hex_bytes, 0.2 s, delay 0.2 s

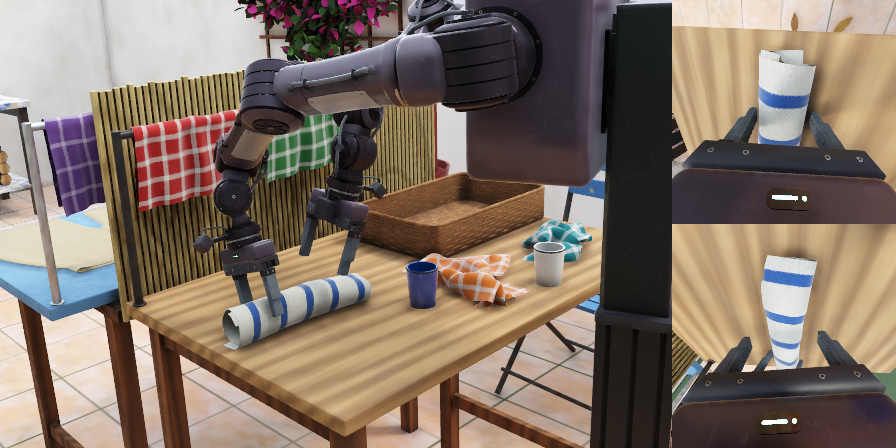R -48 481 1342, -31 94 -12, 68 13 -72, 95. L -159 543 1262, 21 95 -23, -64 31 70, 76. Camera 583, -2 29 96, 100 5 0

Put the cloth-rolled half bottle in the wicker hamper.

80080080080080080021C8257ED71A7A88028002F0
